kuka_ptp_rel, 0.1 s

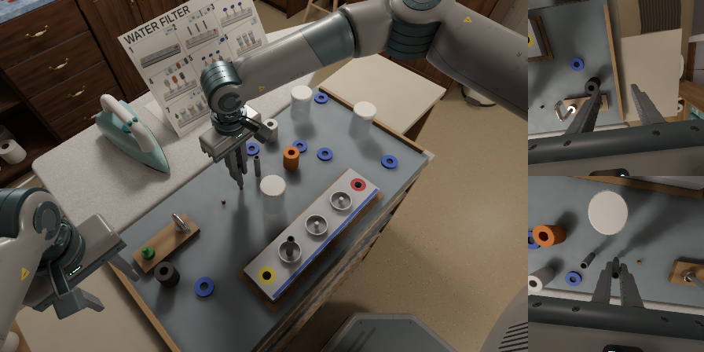R joints 96 6 -105 73 -80 78 -115, 675 35 92, 0 0 -100, 1 100 0, 14. L joints 111 56 -111 100 -80 85 -138, 601 377 176, 0 0 -100, 0 100 0, 58. Torso joints 745. Base. Camera 303 285 738, 41 -37 -83, -70 -71 -3

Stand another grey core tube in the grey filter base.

R: PTP_REL {A1 2.00, A2 1.05, A3 0.44, A4 3.01, A5 1.15, A6 0.68, A7 1.73}
R: GRIP(9.5)
